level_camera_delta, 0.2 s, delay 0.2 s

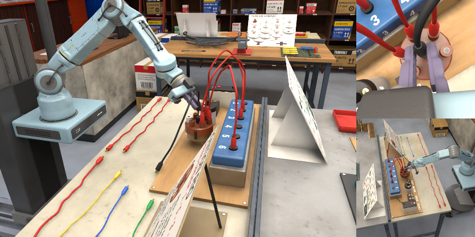R 58 408 973, 59 62 -52, -66 0 -75, 14. Base. Camera 575, -1 43 90, 100 3 0

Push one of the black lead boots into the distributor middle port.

R501506499496500495486 B500500500
